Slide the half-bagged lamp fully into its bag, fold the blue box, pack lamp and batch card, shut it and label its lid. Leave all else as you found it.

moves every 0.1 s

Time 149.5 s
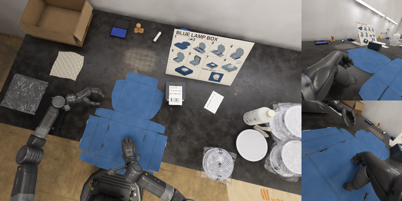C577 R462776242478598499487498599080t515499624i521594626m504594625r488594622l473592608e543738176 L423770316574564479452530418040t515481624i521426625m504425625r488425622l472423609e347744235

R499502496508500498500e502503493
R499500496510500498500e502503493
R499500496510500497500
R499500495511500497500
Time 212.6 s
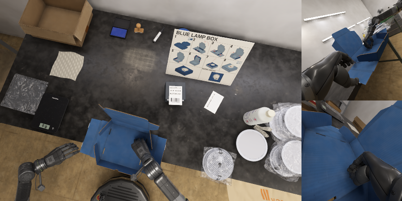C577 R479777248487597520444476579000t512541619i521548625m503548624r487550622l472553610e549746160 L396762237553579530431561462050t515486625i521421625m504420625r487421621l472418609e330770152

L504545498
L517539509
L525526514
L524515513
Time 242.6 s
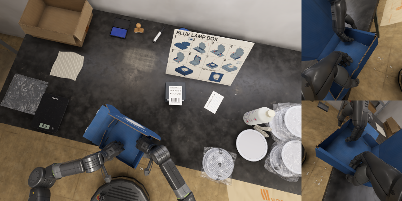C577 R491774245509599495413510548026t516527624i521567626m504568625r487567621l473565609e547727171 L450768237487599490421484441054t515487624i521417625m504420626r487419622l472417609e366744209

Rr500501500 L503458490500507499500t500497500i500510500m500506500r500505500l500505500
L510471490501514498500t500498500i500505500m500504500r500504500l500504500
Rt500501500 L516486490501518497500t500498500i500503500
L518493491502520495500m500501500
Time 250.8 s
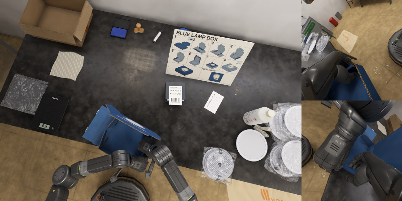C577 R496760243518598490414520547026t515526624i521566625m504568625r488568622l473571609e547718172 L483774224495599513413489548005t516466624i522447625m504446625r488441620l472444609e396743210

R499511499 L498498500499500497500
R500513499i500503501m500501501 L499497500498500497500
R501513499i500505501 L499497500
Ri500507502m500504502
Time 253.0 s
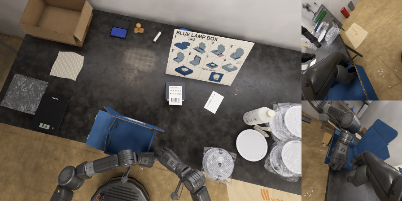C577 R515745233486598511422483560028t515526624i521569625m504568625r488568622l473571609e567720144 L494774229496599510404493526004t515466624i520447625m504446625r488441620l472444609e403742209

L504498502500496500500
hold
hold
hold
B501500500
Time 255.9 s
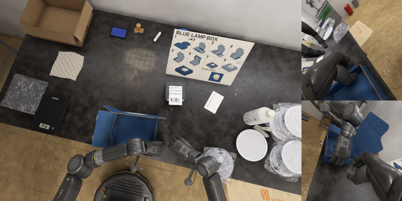C577 R530745247486598511422482560012t515532624i521560625m504557626r488558622l473561609e576720157 L505765243495599510403493522013t516471624i521442625m504443624r488436620l472440609e414738223

R509499500t500504500i500495500m500494499r500495500l500494500 L471452503499496493500t499515500i500482500m500484501r500485501l499487501
Rt500504500i500495500m500495499r500495500l500494500 L456464507498494490500t499514500i500484500m500483501r500487501l499485501
R500499500t500504500i500495500m500497500r500496500 L448476511497494487500t500508500r500490500l501488500
R499498500t500504500i500495500 L444486514497493487500t500502500m500493500r500496500l501492499
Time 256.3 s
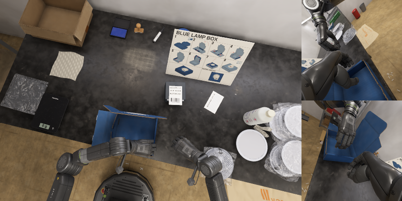C577 R533745247486598511422482560002t515536624i521555625m504551625r487553622l473555610e576720156 L493750244505599509401504516046t515485624i521424625m504425625r488421622l471424610e398738226

Rt500504500i500496500 L443490517498493487500r499500500
Rt500504500i500497500 L444492518498493487500
R495499500i500499500 L444493520498493487500r500501500l500499500
R477502506500502500500t500508497i499495498m500497499 L444494520498493487500
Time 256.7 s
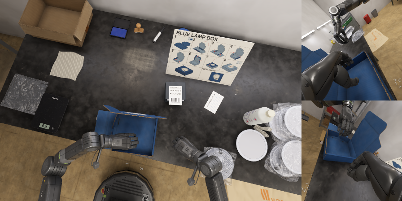C577 R533745247486598511422482561000t515540625i521552626m504551625r487551622l473553609e576720156 L469746252525597508403525505050t515486624i521421625m504421625r487420622l472419609e376746221

R458504512501504501500t502518493i499489496m500495498 L443494520498493487500
R447505516501505501500t503527487i498484493m501493496e489502522 L443494520498494487500e456509478
R446505516501505501500t502517493i499488496m501496498e488500523 L443494520498494487500
R447505515501505501500t501507497i498494497m500499499 L444494519498493487500
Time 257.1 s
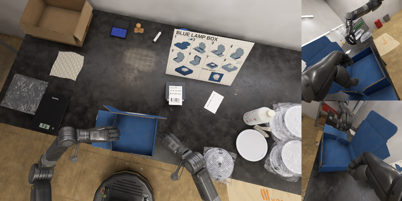C577 R515747253486598512426481565000t515547622i525549625m505549625r487551622l473553609e572721164 L447744260541591509409542496050t515486624i521421625m504421625r488420621l472418609e359750212

R448505515502505501500t500497501i496500500m499500500 L445495519497493488500
R448505515502505501500t500497501 L446498520498493488500
R450508516502505501500t501499500i499498499 L449506521498494489500
R455518515501505502500 L459522521499496493500
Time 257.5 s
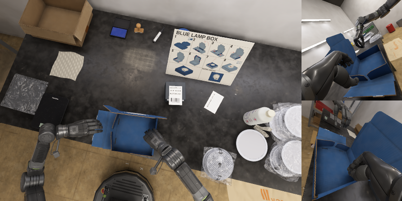C577 R494750259485598515431479569000t514544623i521551626m504550625r487551622l473553609e565723175 L427743268555583511418556487050t515486624i521421625m504421625r488420621l472418609e348753203

R464531514501504501500i500498499 L470537520499498496500
R478543511e485518512 L485548514
R490548508t501500500e489520505 L494549508
R497546505e492521501 L500539502
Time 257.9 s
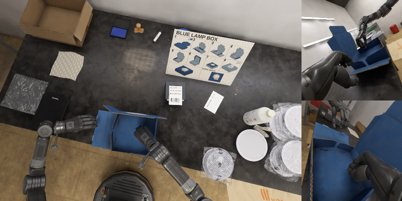C577 R484765264485598516434478572000t514544623i522551626m504550625r487551622l473553609e558729180 L418760275558580511421559485050t515486624i521421625m504421625r488420621l472418609e349759199

R498540504i500499500e492519501 L502525499
R498531503 L502512498
R499520502
R500511500t500499500
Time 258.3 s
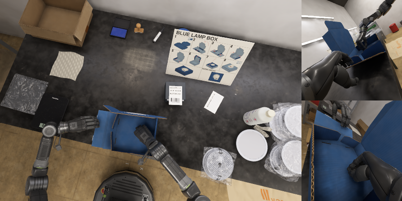C577 R482776266485597517434477571000t514545622i522552626m504550625r487551622l473553609e556734181 L418767274558581511421559485050t515486624i521421625m504421625r488420621l472418609e350761197

Rt501509496i499492497m501497499
Rt503519490i498486493m501494497
Rt503523488i497484492m501493496
Rt504522489
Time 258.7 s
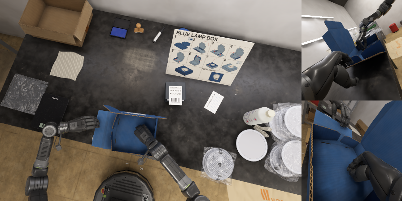C577 R482777266484597518434476571000t515547621i524550625m504548624r487551622l473553609e556735181 L418767275558581511421559485050t515486624i521421625m504421625r488420621l472418609e351762197

Ri496486494
Ri495487494
Rt503519490 L501498499
Rt504520490i496486493 L501498500
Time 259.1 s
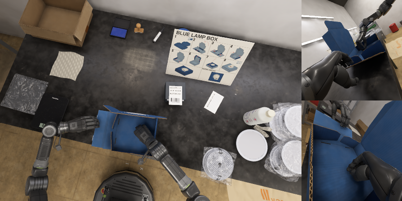C577 R482777266484597518434476571000t514549620i523549625m504549624r487551622l473553609e556735181 L418767274558581511421559485050t515486624i521421625m504421625r488420621l472418609e351762197

hold
hold
Rt504512495i501490496m501496499
Rt503503498i502494498m500498500
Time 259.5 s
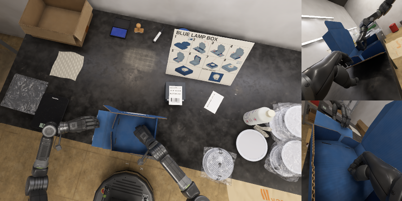C577 R482777266484597518434476571000t513549621i520551625m504550624r487551622l473553609e556735181 L419767274558581511421559485050t515486624i521421625m504421625r488420621l472418609e351761198

Rt502494501i502499500m500500501 L495497501
Rt500494501m499501501 L485493501
Rt500495501 L478494500500500501500
Rt500496501i500500501m499502502 L478499496500499503500
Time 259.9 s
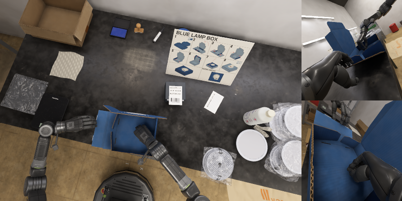C577 R482777266484597518434476571000t513546621i522550625m503549624r487551622l473553609e556735181 L414765275558581511421559485050t515486624i521421625m504421625r488420621l472418609e349760197

Rt500496501 L486509491499498506500
Ri501501500 L494515486498497508500
L506515486498497507500
Rt500496500 L517510489
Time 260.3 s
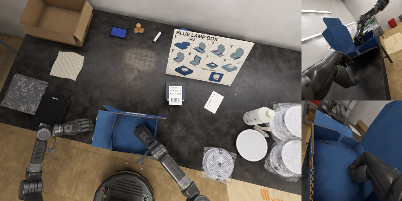C577 R482777266484597518434476571000t513545621i523550625m503549624r487551622l473553609e556735181 L410770271551585511417552481050t515486624i521421625m504421625r488420621l472418609e344760193

Rt501508497i499496499m500500501 L523502494501500497500
Rt503518491i498490495m500497499 L524498495502503489500
Rt504522490i498488494m500497499 L525494496503506485500i501496500
Rt504521490m501496498 L525486499503507485500m501497500e519510507
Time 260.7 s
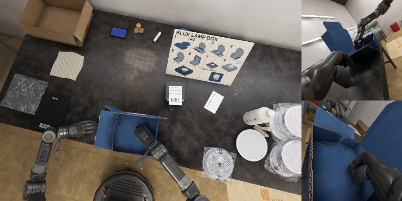C577 R482777266484597518434476571000t514550619i525546624m503548623r487551622l473553609e556735181 L418770269560579512423561484049t515486624i521421625m504422625r488420621l472418609e348765191

Rt503517492i496491495 L524477500502508486500m501498500
Rt503509496 L527478499502509487500
Ri495493497 L531482498501509488500i500501500
Ri495493497m501497499 L533485498501508490500m500498501
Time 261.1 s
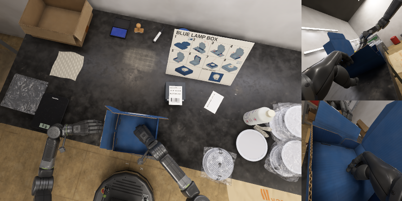C577 R482777266484597518434476571000t515559616i525545623m503546623r487551622l473553609e556735181 L429762269574567506434575494050t515486624i521420625m505421625r488420621l472418609e357767196

Rt502504499i496495498m501498500 L533488498501508492500
Rt501497503i498497498m501500501 L534491498500508495500
Rt500489506i500501499m500502501 L527495498500507497500m499499500
Rt499485508i500503500m500503502 L515497499m499500499
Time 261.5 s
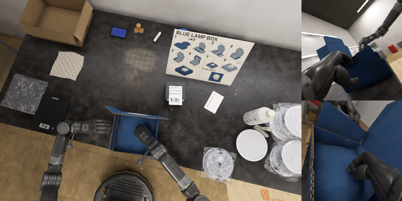C577 R482777266484597518434476571000t514558617i522547624m504547623r487551622l473553609e556735181 L442758268580560498440580501050t515486624i521422625m504419626r488420621l472418609e367767202

Ri501503500 Li500498500m499501499
L501499499i500497501m500501500
R503509498t498485505
Ri501502501 L503500499i500496501
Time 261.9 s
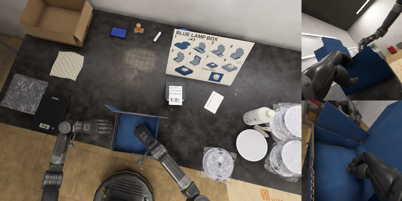C577 R482777266484597518434476571000t515558619i523548623m504547623r487551622l473553609e556735181 L442758268580560498440580502049t515486624i521423625m504420625r488420621l472418609e367767202

Rt497485504 L511501498
Ri502502502m499503503 L520502497500500501500i500496500
Rt496485505 L524503496500500505500
L526506496500501510500i500493501
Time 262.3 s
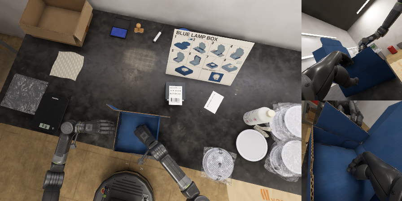C577 R483777266485597518434477571000t514556618i523545623m504546622r487551622l473553609e556735181 L446757267580561498439580502047t515486624i521425625m504421625r488420621l472418609e369768203

Rt496487504 L524508497501502515500i500491501
Ri503505503 L520507498501502519500i501491501
Rt495487504 L516506498501502522500i501490501e496478518
L513505498502502523500i501490501m500497501
